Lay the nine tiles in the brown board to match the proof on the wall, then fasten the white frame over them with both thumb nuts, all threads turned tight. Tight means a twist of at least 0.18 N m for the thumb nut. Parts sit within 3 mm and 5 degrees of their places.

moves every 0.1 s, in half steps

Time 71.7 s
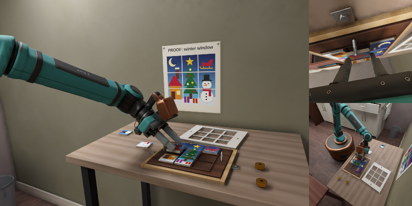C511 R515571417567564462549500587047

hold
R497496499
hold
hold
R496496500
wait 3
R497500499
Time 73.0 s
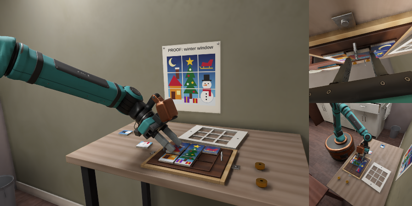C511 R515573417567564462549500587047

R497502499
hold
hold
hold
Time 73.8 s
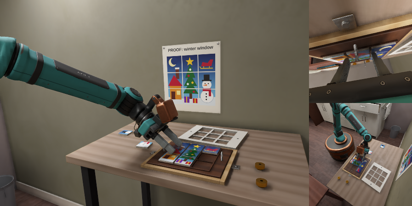C511 R515573417567564462548500588054

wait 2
R496478500
R491458505
R468444525502498499500
R445448549503496501500
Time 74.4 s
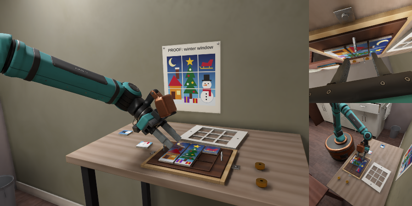C511 R513568418567564463548500588054

R424464569501494502500
R418484576501494502503
R414496577501492502500
R413498576502492504500
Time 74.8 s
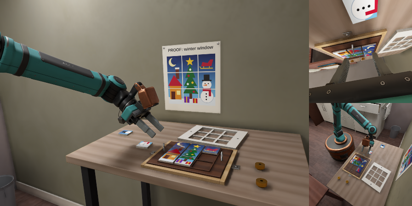C511 R498564432568565466544500590057

R421502570502494504500
R432508561502494504500
R450522543
R468530526
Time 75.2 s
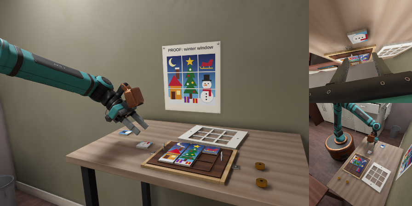C511 R485566444568566469541500591057

R484528514
R495520504
R497510499
hold
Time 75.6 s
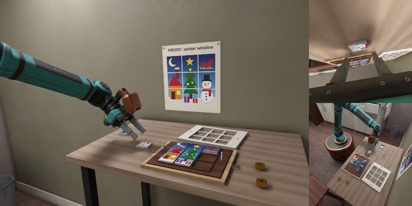C511 R483571446568566470541500591057

hold
hold
R510508493
R519520489
R523528488
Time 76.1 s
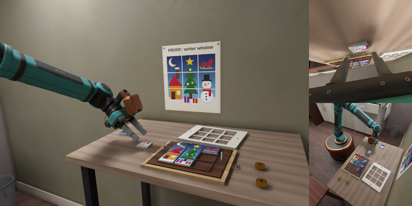C511 R485573445568566469541500591057

R518524492
R508516494
R501512497
R497506499
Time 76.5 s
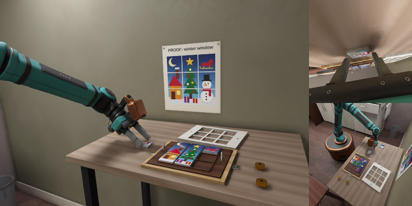C511 R488577444568566469541500591057

R498504501
hold
R497498499500498500486
hold
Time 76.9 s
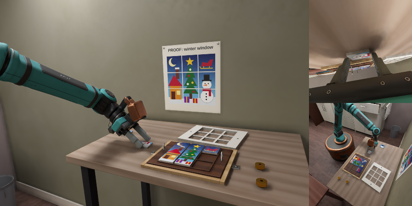C511 R488578444568566470540500591047

hold
hold
R499498498500500500494
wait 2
R497496499
hold
R498492501
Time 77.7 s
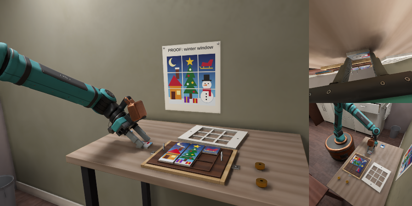C511 R488578444568567470540500592047

R497476499
R502454495
R516430478502502499500
R535420454500504500500
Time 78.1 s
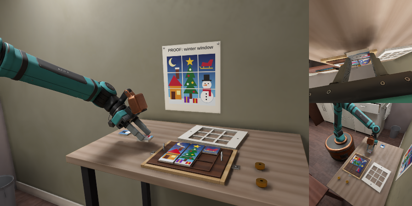C511 R490569442568567470541500591047

R557440427500504500500
R573468413499504498500
R579490404499506498500
R581498403499506498500
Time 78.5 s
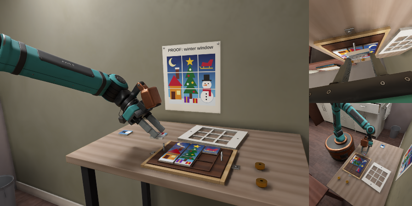C511 R504564426567567468543500590047

R580498402500506500500
R579496401500504500500
R578494401499504498500
R579496404499504498500
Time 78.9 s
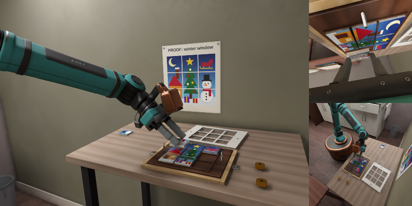C511 R519564407566567466546500589047

R571502411499506498500
R560510425
R541522446
R525530466502502499500
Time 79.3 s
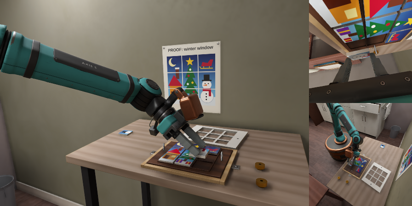C511 R530567394565567464548500588047

R511530483
R503522494
hold
hold
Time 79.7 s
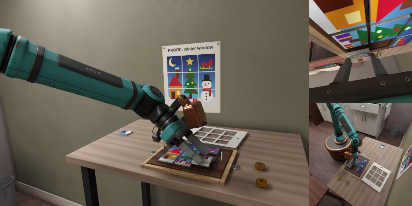C511 R531571392565567464549500587047

hold
R497502499
R496508500
R496512500
R497510499
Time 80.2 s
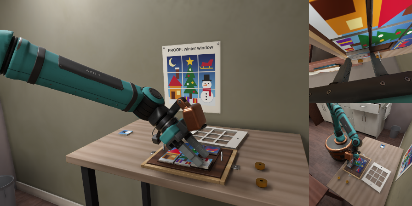C511 R531573392565567464549500587047

R497506499
R497504499
hold
hold
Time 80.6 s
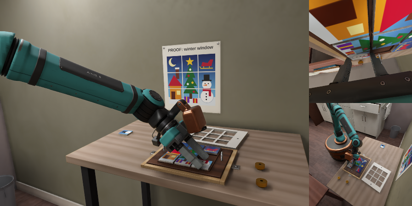C511 R531575392565567464549500587047

hold
R499496498500500500510
R499496498500500500507
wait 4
R497476502
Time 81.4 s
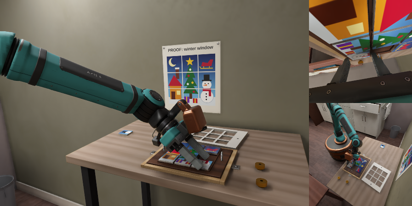C511 R531575392565567464549500587054

R492456507500498500500
R478440526500486500500
R460444547501474502500
R447460566502464504500
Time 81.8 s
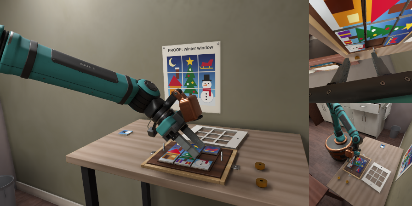C511 R528566397567567469542500591054

R441480573502460504503
R440494577501458504500
R438498578501460504500
R440496578501460504500
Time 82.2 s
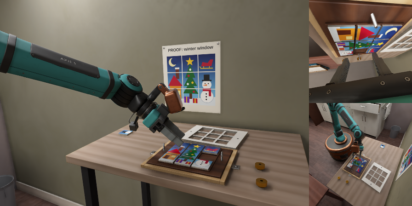C511 R517564412571569488516500599057

R438498577501458504500
R439498577500458504500
R438496578502458504500
R439498578502458504500
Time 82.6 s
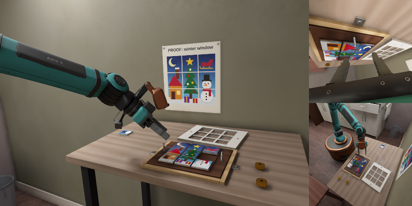C511 R506564426570571507490501599057

R438498578502458504500
R438496576499460504500
R438496577499460504500
R437498579499458504500
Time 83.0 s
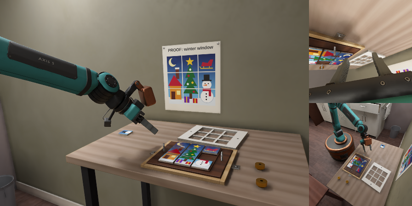C511 R494564442564572525464501593057

R438498577500458504500
R436498578501458503500
R438498578501458503500
R437500578499458502500
